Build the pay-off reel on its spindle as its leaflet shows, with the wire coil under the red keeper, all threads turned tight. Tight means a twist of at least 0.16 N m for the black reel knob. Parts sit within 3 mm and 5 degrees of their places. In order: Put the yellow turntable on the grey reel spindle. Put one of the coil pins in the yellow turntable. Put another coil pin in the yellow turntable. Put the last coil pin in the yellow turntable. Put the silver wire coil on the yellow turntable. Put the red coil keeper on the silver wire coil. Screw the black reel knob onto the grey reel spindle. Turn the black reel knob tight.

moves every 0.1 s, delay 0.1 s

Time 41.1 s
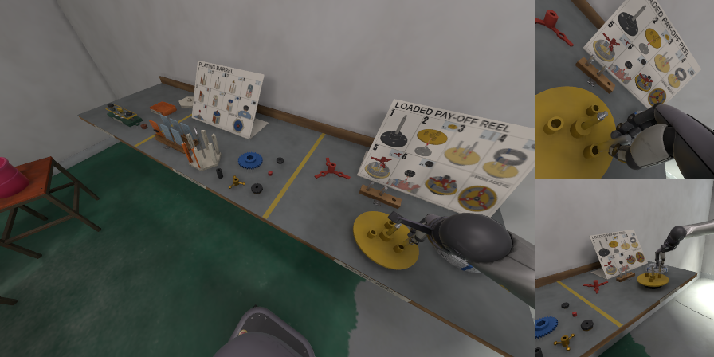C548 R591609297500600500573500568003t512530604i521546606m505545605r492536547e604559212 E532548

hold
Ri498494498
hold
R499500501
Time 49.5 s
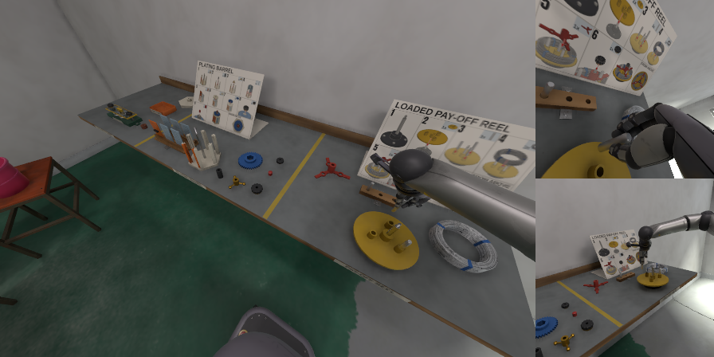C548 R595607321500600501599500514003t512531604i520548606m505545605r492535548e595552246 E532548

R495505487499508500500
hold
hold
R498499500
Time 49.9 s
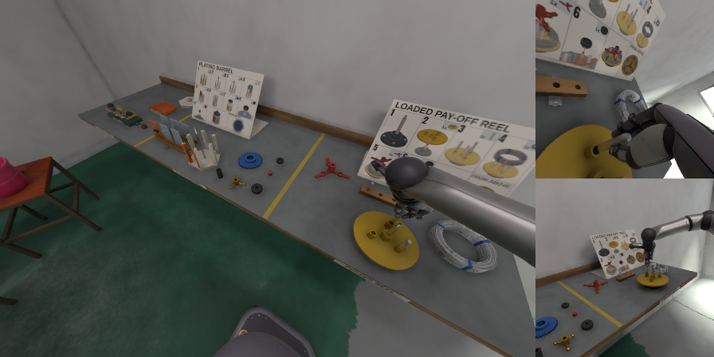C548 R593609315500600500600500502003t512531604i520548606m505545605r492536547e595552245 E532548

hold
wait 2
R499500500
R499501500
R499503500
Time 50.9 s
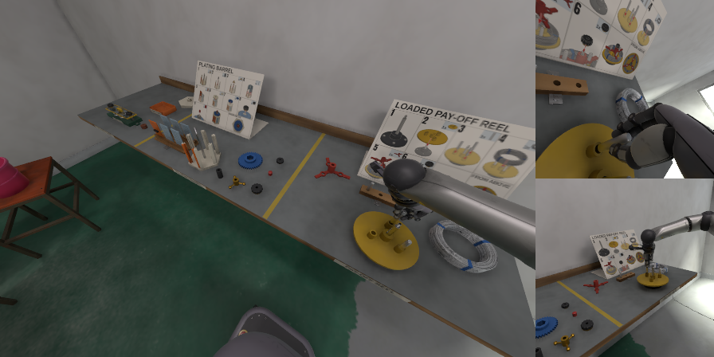C548 R593611315500600500600500502003t512531604i520548606m505545605r492536547e595553245 E532548

R497511500
R496513500
R496513500
R496511501
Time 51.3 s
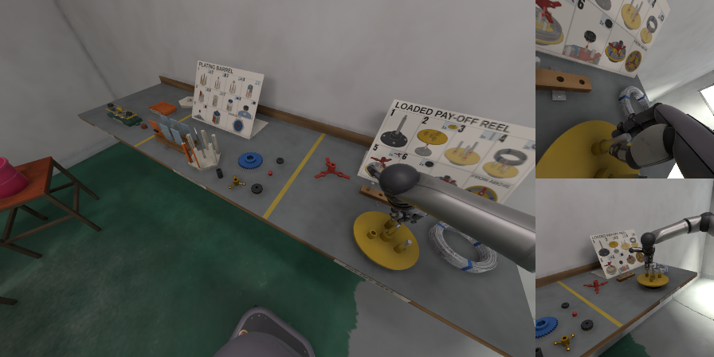C548 R592615315500600500600500502003t512531604i520548606m505545605r492536547e595554246 E532548

R497508501
hold
Rt502509497m500498499
Rt502507498i498492498
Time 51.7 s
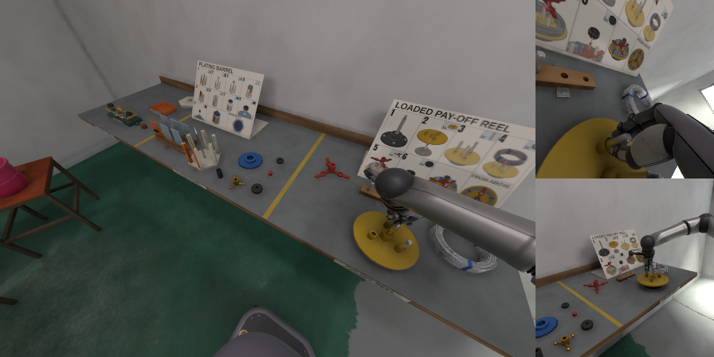C548 R592617316501600500600499502003t512531604i520547606m505545605r492536547e595555247 E532548

hold
Rt502508498m500499500
Rt502510497i498492497m500498499
Rt501505499i499496499m500499500
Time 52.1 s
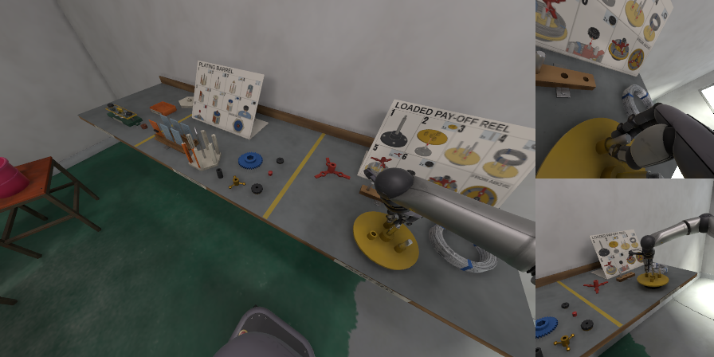C548 R592617316500600500600500502004t511530604i520547606m505545605r492536547e595555247 E532548

Rt500501500i500501500m500500499
Rt500499500i500502500m500502500
R499500500t500497500i500503500m500503500
R499499500t500496499i500504499m500504500
Rt501492499i500509499m500510500r500499502
Rt501494500i500508499r500499504
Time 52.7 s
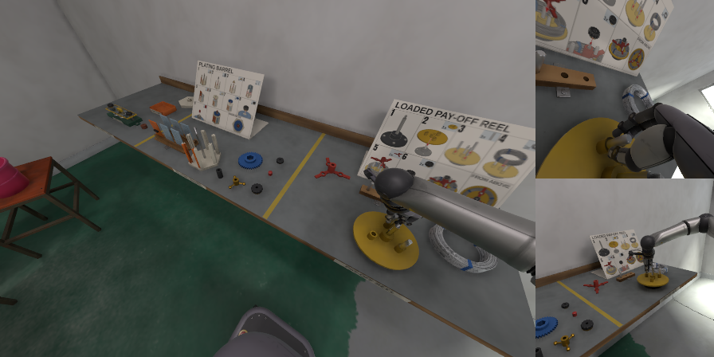C548 R592618316500600500600500502011t511526604i520551606m505549605r492536547e595555247 E532548

Rt501496500i500505500r500499504
R499498500r500499505
R499494500t501500500r500499504
R499488501501499500500t501499500m500501500r500499504e501499497
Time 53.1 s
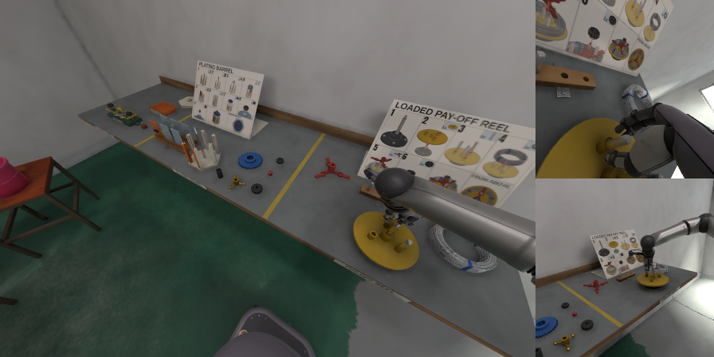C548 R592617316500600500600500502023t512522604i520557605m505557605r492534552e595555247 E532548

R499480506501496500500r500500502
R500476513500492500500
R501477524500487500500
R501482534500482500500
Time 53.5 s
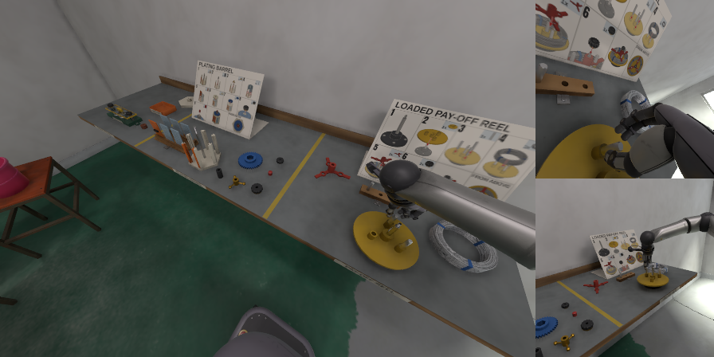C548 R592611318500600500600500507024t513521604i520557605m505557605r492534555e595554246 E532548

R502490541500479499500
R502495545500478499500
R503500546500477500500
R503502547501477500500
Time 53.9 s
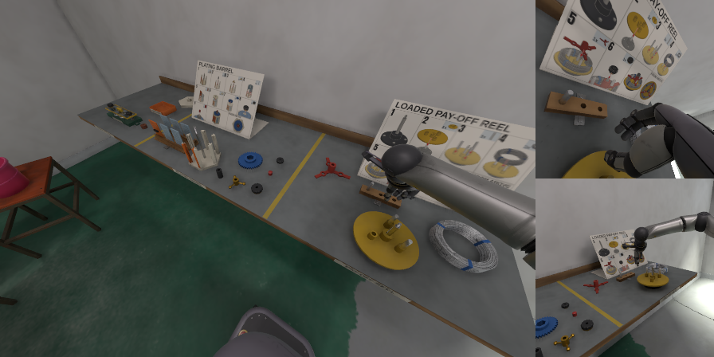C548 R593608331500600500596500529024t513521604i520557605m505557605r492534555e592553251 E532548

R503505546501477500500
R502508545501477500500
R502513542501477500500
R502516538501479500500
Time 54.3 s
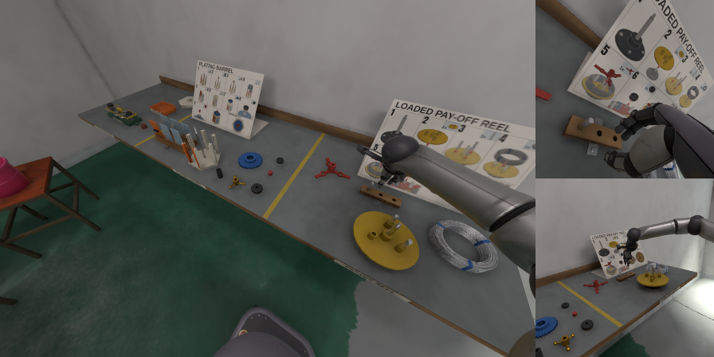C548 R594610346500600500585500552024t513521604i520557605m505557605r492534555e588557258 E532548

R501517528501483499500
R500514519501487499500
R499509510
R499504504
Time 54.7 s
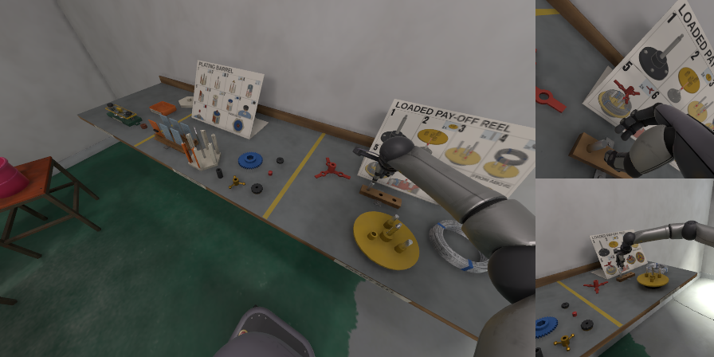C548 R595615355500600500574500568024t513521604i520557605m505557605r492534555e584562263 E532548

hold
hold
hold
R499502499
R499505499500500501500
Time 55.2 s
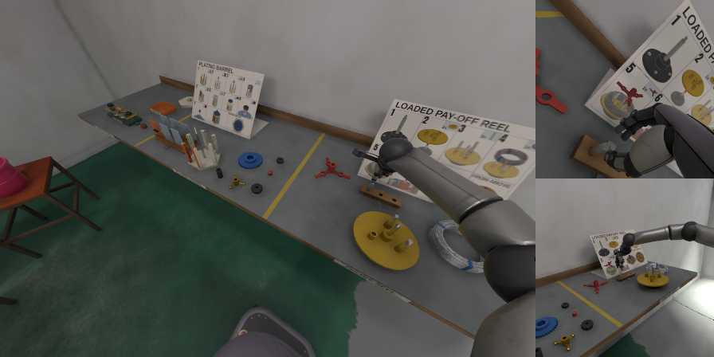C548 R595616356500600501572499569024t513521604i520557605m505557605r492534555e584563264 E532548

R499512499
R500518499
R500523499
R499524499t500503500i500495500m500497500
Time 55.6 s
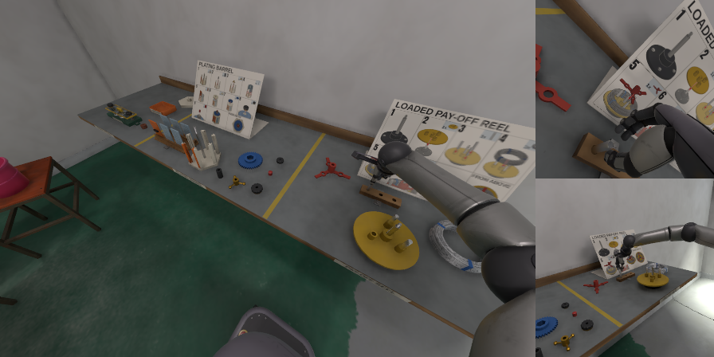C548 R595619356500600500572500569024t513521604i520557605m505557605r492534555e585564264 E532548

R499520499t500504500m500496500
R499513500i500494500
R499507500t500504500i500494499m500496500
Ri500494499m500496500
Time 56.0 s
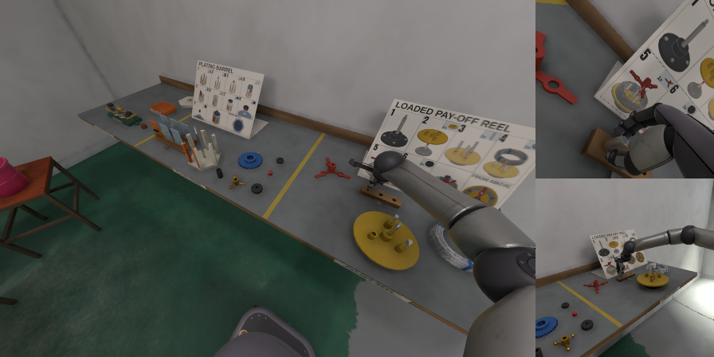C548 R595626356500600500572500569017t513524604i520552606m505554605r492534555e585567265 E532548

Rt500503500i500495500m500496500
Rt500503500i500496500m500496500
Rt500504500i500496500m500496500
Rt500499500i499501500m500496500
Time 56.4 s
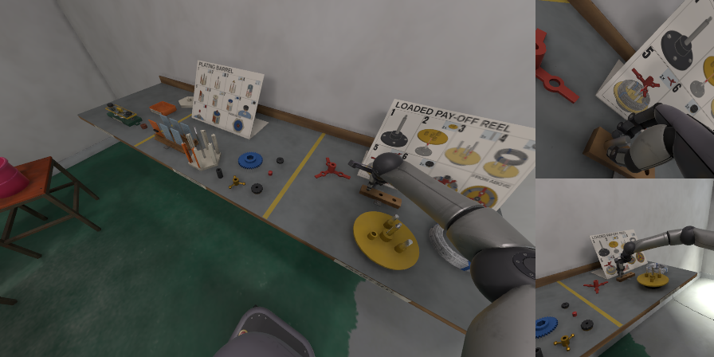C548 R595627356499600500573500569009t513527604i520547605m505550605r492534555e584568265 E532548

R499497499m500495500
R499493499m500495500
R498485498t500503500i500498500m500500499
R497475495499499500500t500508499i500495499m500499499r500500499
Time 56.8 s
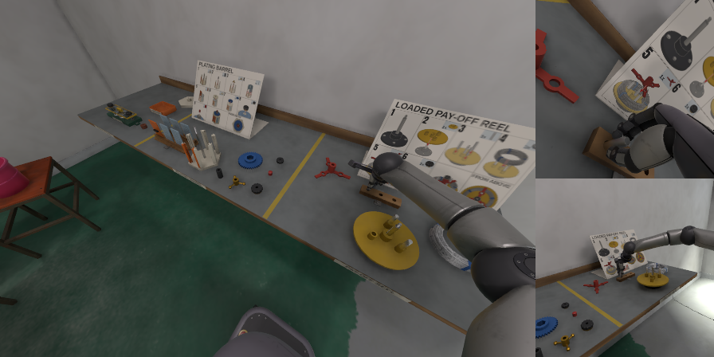C548 R595627356499600500572500569008t513526604i520548606m505545605r492534555e585568265 E532548

R494468488499498500500m500500499r500500497e509484487
R489463477500496500500t501508498i499494498e517480477
R485464464500495500500i498494498m500498499
R481468453500495500500t502508498i498493498m500497499r500500498
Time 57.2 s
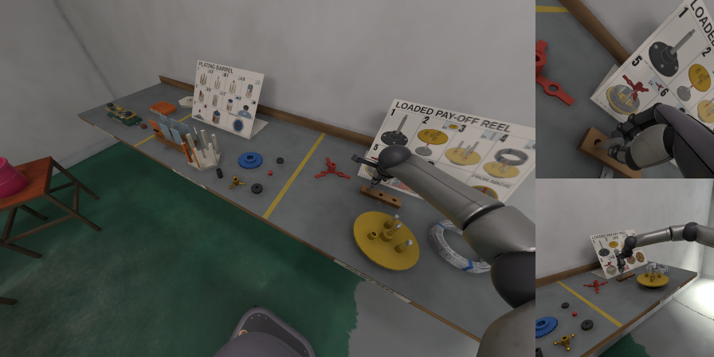C548 R594618352499600500571501570005t512529605i521547606m505545605r492534553e587563261 E532548

R478475446499494500500t502509497i498492497r500500498
R476481441499494500500t502510497m500496499r500500498
R475486439499494500500t503511496i498491497m500496498r500500498
R475489438499494500500i498492497r500500498e519493452
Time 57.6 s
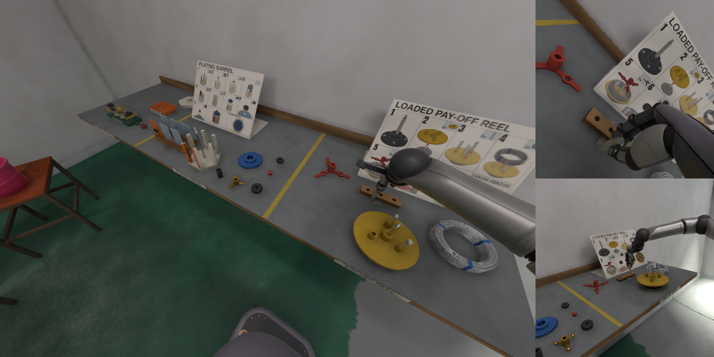C548 R587609337500600500567500575004t512529604i520546606m505544605r492534551e595556247 E532548

R475494440499494500500r500501498e517498453
R476498442499494500500e514503457
R479503451499495500500
R484506462499496500500i498491497m499498499r500501499
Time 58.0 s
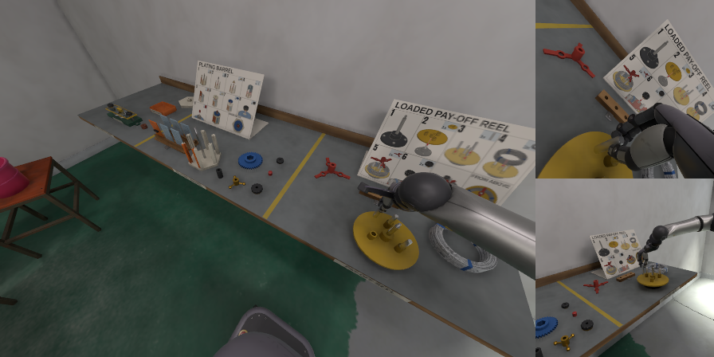C548 R580607317500600500561500579003t513529604i520547606m506543604r492535548e601554232 E532548

R489506476
R494504488
Rt502507498i498492497m500501500r500501499
hold
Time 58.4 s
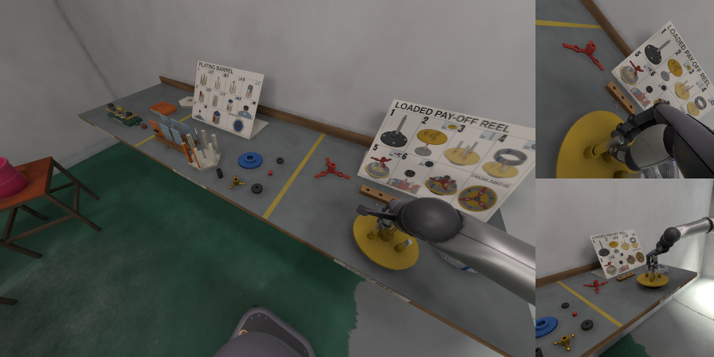C548 R576609307500600500558500581002t513530604i521547606m505542604r492536548e603556225 E532548

hold
R499500500501500498500m500499500
R499500501502500495500
R499500501503500493500t503508498i497491496
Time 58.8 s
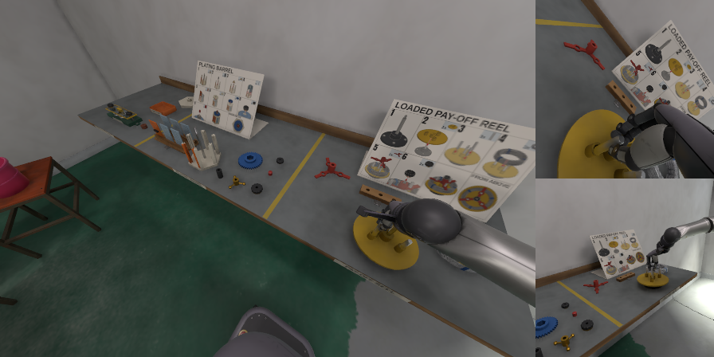C548 R576609307501600500558500581003t513530604i521547606m505543604r492536547e603556224 E532548

R499500502503500493500
R499500501502500495500
hold
Rt503509497
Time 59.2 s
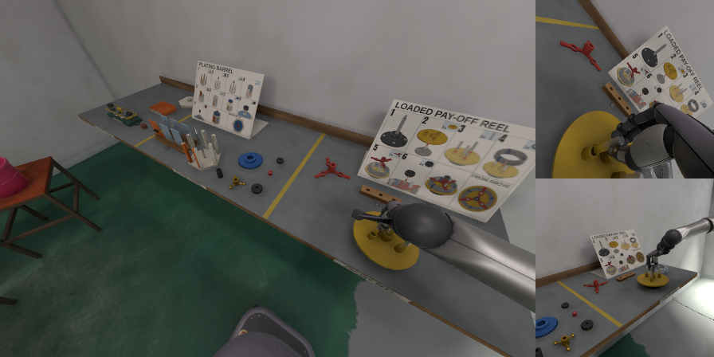C548 R576609307508600503558493581003t513529604i520547606m505542604r492536547e603555225 E532548

Rt503510497
Ri498490496
hold
hold
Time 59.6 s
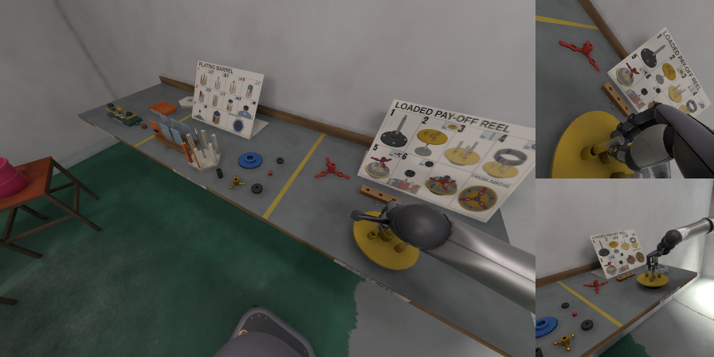C548 R576609307508600503558493581003t513530604i521547606m505543604r492536547e603555226 E532548

hold
R499500500
Rt504510497i496489496
hold
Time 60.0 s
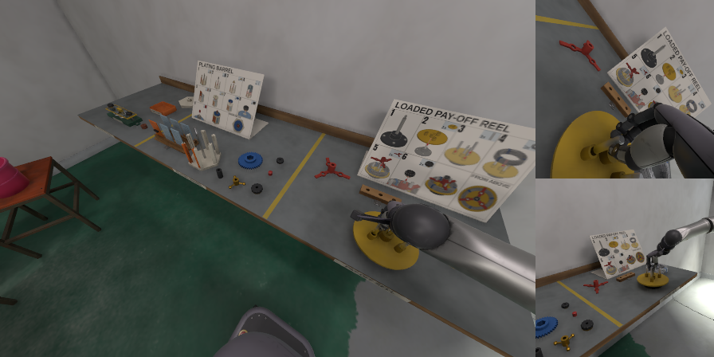C548 R576609307508600503558493581002t513530604i522546606m505543604r492536547e603555226 E532548

hold
R499501501500500499500
hold
R498501500
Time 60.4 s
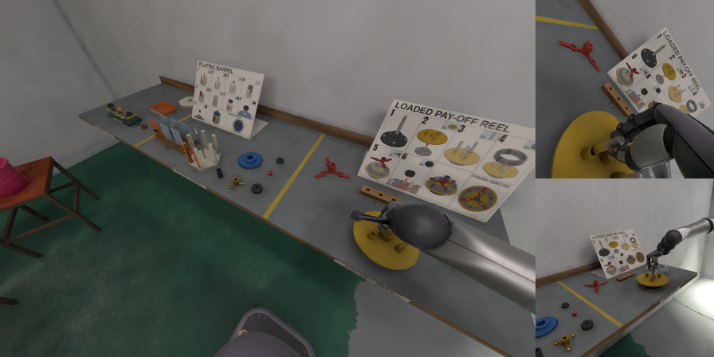C548 R576609307509600503558492581003t513530604i521547606m505543604r492536547e603555226 E532548

hold
R498502499
R499503500
R499506500
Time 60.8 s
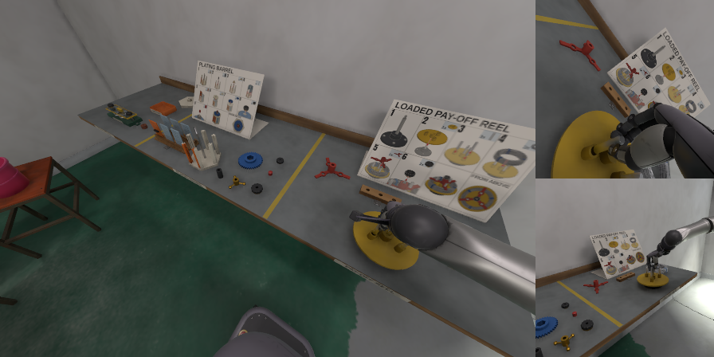C548 R576609307509600503558492581003t513530604i521547606m505543604r492536547e603555226 E532548

R500509500
R500514499
R500518499
R500518499
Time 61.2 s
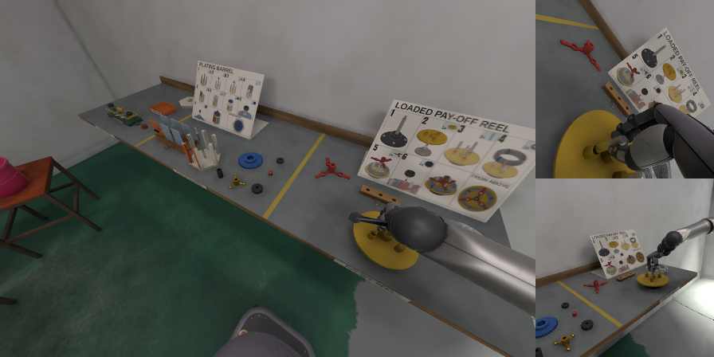C548 R576611307509599504558492581002t513530604i521546606m505542604r492536547e603556226 E532548

R500516499
hold
hold
Rt499511497i497490496m500501501
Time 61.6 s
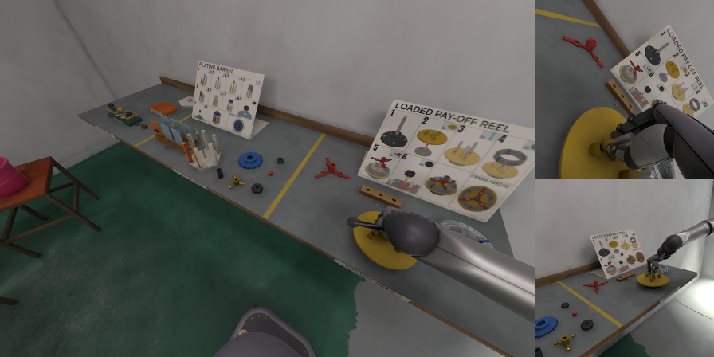C548 R576614307509599504558491581003t516529604i520546606m505542604r492536547e603557227 E532548

hold
hold
R501503500
R501501500
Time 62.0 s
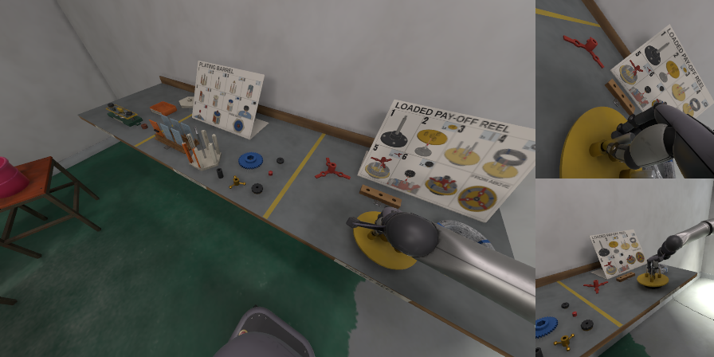C548 R576615307509599504558491581003t516529605i520546606m505542604r492536547e603557227 E532548

R501498500499497501500t498511496i498490496
R501496500499493501500
R500497500499488502500
R500497499499483502500m501498499
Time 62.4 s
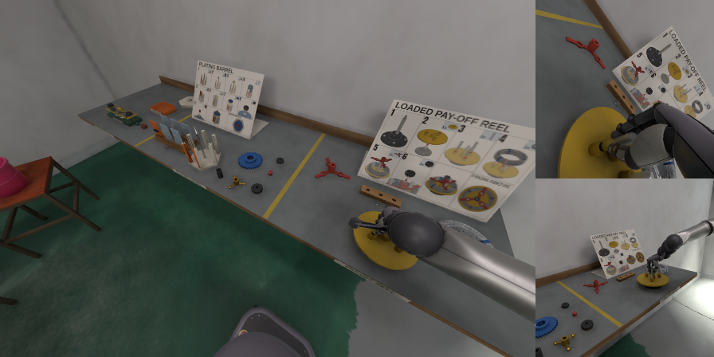C548 R576614307508600503555493583003t514530604i521546606m505544605r492536547e603557225 E532548

R499499499499480503500t500508497i497491496
R499499499499478503500t500506498i497493497
R499500500498479504500m500499499
R500500501496480505500
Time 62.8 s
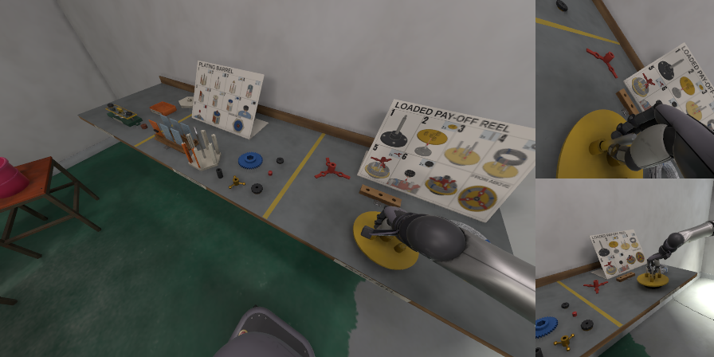C548 R576614306504600503535496594004t513529604i520546606m506544605r492536547e604558219 E532548

R501500502494481507500
R501500503493482508500
R501500503494485507500
R500500502495489506500
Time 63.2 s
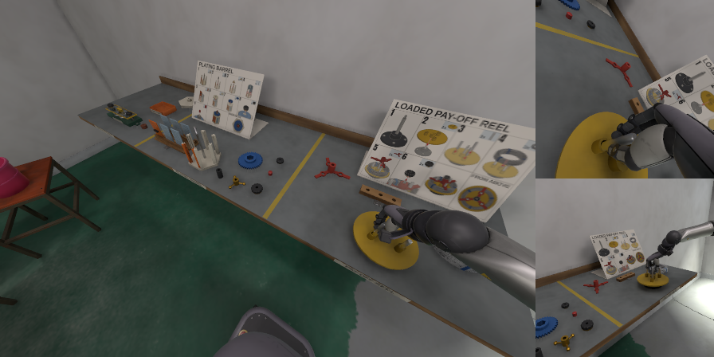C548 R576614307497600497514504599004t513529604i520546606m505545605r492536547e605559217 E532548

R499499501497493504500
hold
hold
hold
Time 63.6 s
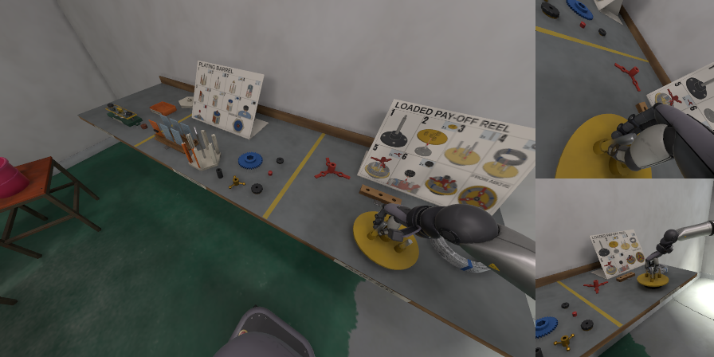C548 R576614307493599493506508600004t513529604i520546606m505545605r492536547e605560217 E532548

hold
R499499500500500499500
R499497500501501498500
R498497500503501496500
R498497500505502494500
R497498500505502493500
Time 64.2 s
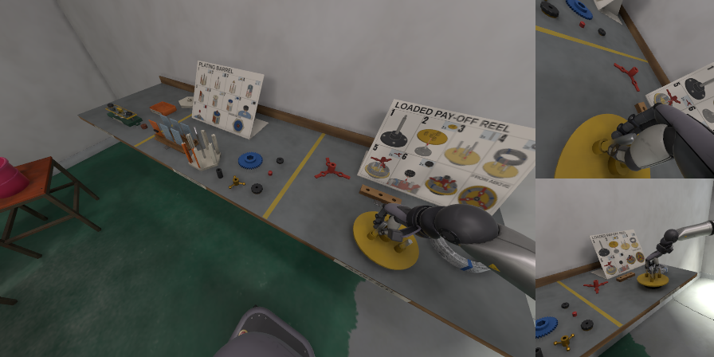C548 R576613307494600494507506600004t513529604i520546606m505545605r492536547e605559217 E532548

R497498500505502494500
R498499500504502496500
R498499500502501498500
hold
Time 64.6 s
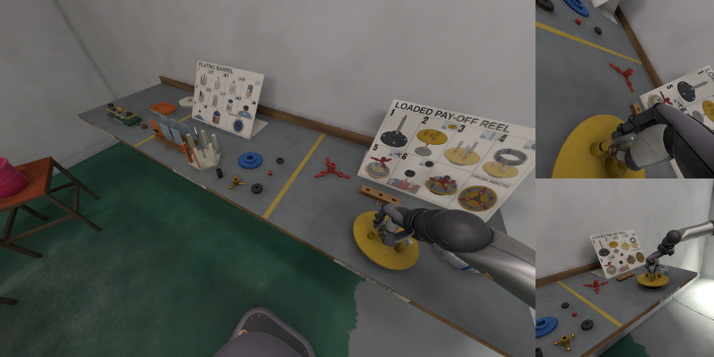C548 R576613307501600500509500600004t513529604i520546606m505545605r492536547e605559216 E532548

hold
hold
R499501500
R499502500t499507498m500498499
R499505500e501506501
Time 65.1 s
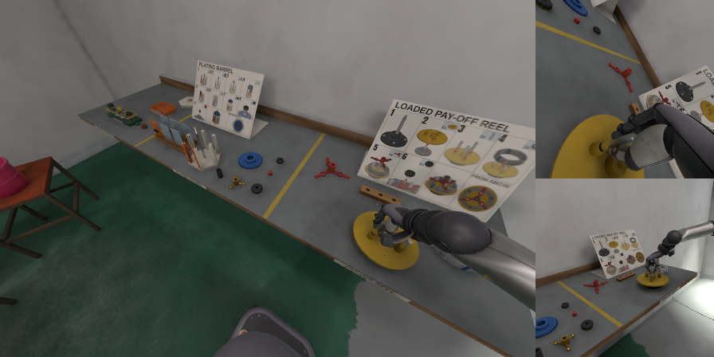C548 R576613307502600500510500600004t513529604i520546606m505545605r492536547e605559216 E532548

R499508500
R498511500
R498513500
R498512500
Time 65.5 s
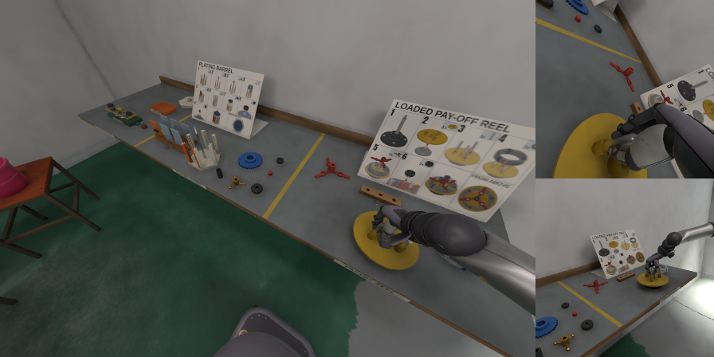C548 R576616307502600500510500600004t513529604i520546606m505545605r492536547e605561216 E532548

R499510500
hold
hold
hold
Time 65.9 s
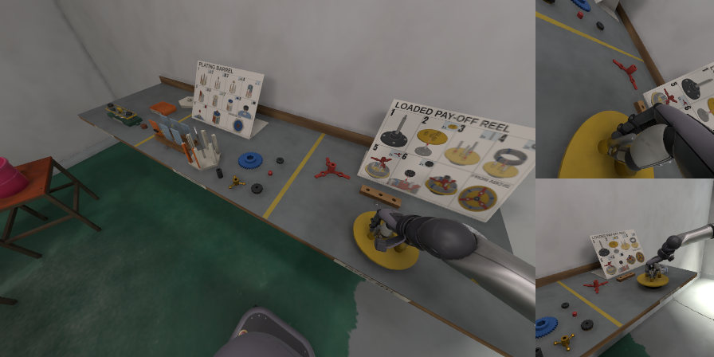C548 R576619307502600500510500600004t513529604i520546606m505545605r492536547e605562217 E532548

Rt500505498i499495498
R499500500t500502500i500498500m500499500
Rt500499500i500501500m500501500
Rt500498500i500503500m500503500
Rt500497500i500504500m500504500
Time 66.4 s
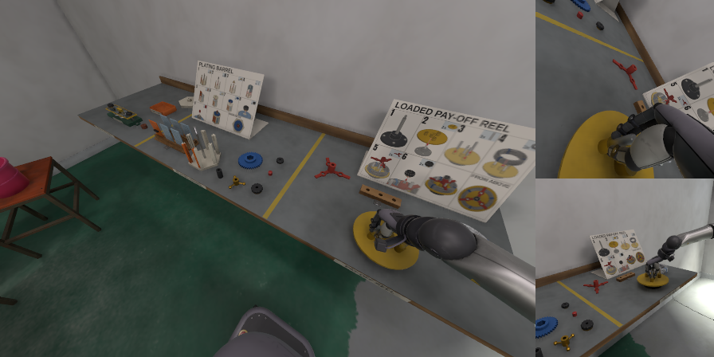C548 R576619307502600500510500600005t513528605i520546606m505545605r492536547e605562217 E532548

Rt500496500i500504500m500505500
Rt500493500i500509500m500510501r500499504
Rt500497500r500497505
R499499500i500505499m500506500r500498506
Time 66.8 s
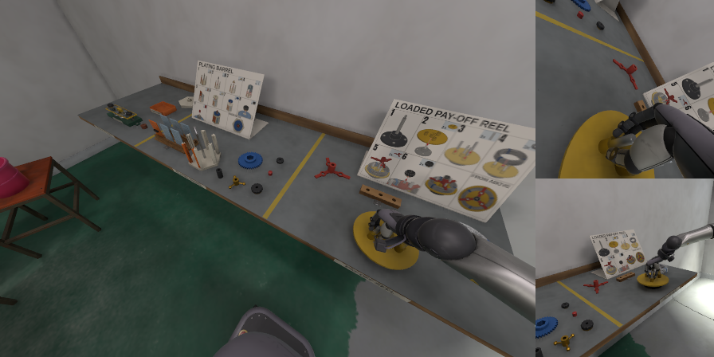C548 R576619307502600500510500600015t513524605i520552606m505551605r492536547e605562217 E532548

Rr500499505
R499497500
R499492500r500500502
R499484501r500500501
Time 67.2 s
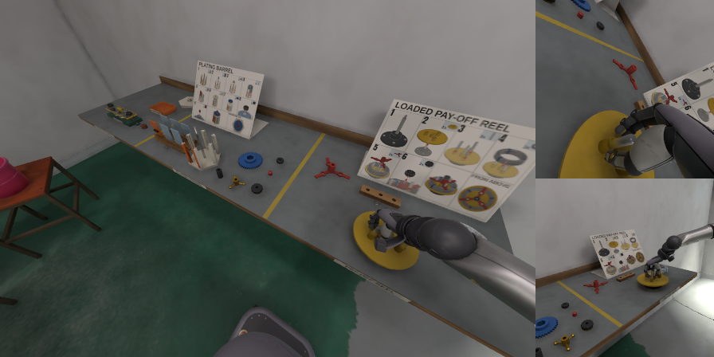C548 R576619307502600500510500600022t513522604i520556605m505557605r492534554e605562217 E532548

R501471503500502500500r500500501
R504461507500505500500
R510456517500509500500
R518459529500512500500
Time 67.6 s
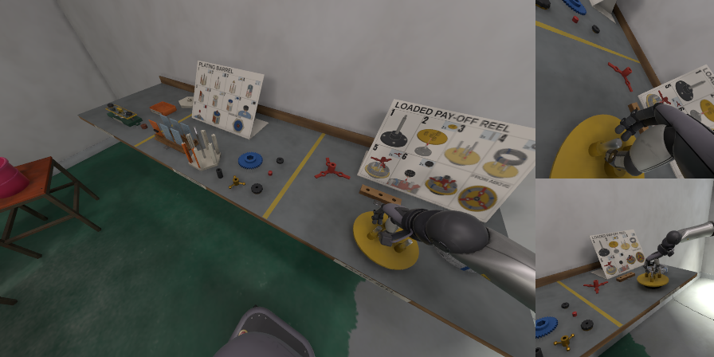C548 R577612308501600500511500599022t513522604i520557605m505557605r492534555e604559217 E532548

R526468542500515500500
R531481550500516500500
R533496552500517500500e490496544
R531506549501515500500
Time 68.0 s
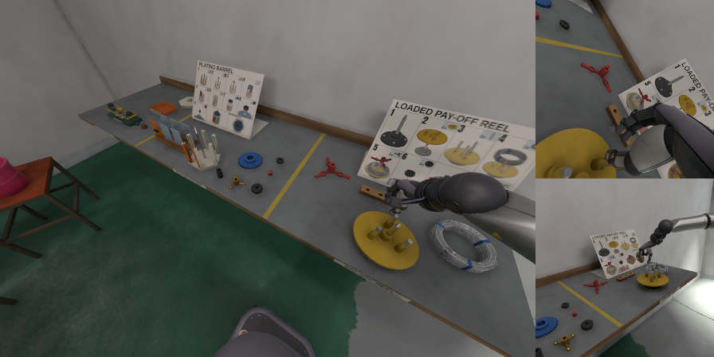C548 R584600319501600500526500597022t513522604i520557605m505557605r492534555e602553225 E532548

R524512538501512500500
R517512526501509500500
R508509513
hold
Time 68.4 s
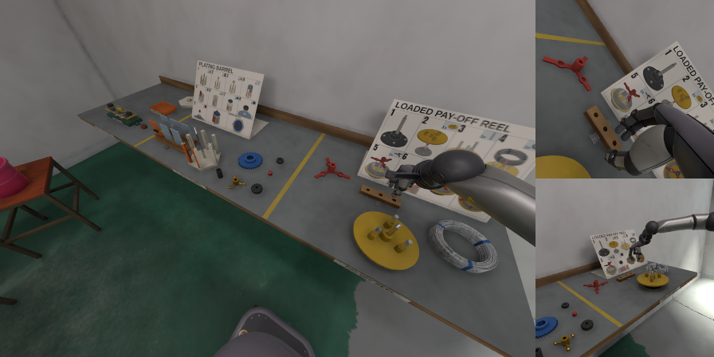C548 R593603333500600500540500592022t513522604i520557605m505557605r492534555e599554237 E532548

hold
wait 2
R499499500
hold
R499498500
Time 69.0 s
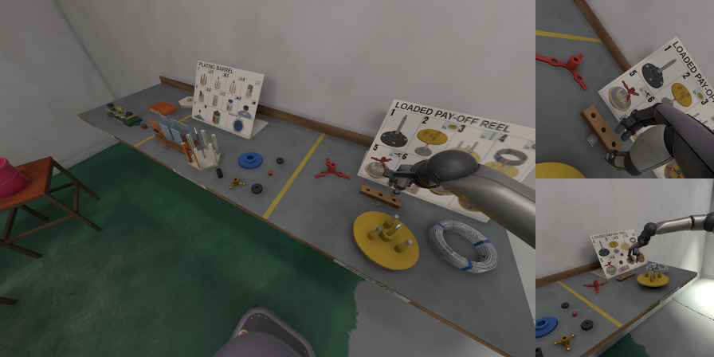C548 R594604334500600500542500591022t513522604i520557605m505557605r492534555e599554239 E532548

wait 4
Rt500498500i500503501m500501500
Rt500490502i500512503m500507502r500499507
Rt500478501i499520502m500518502r499504527
Rt500472499i498527499m499527501r498530545
Rt500476497m498522500r497554539
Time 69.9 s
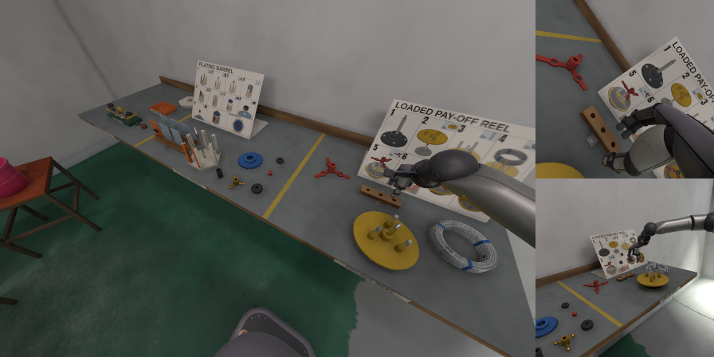C548 R594604334500600500542500591039t512514606i520567608m505563607r492532564e599554239 E532548

Ri498513497m498517498r499552521
Rr500529503
Rr500512498
Rr500505499
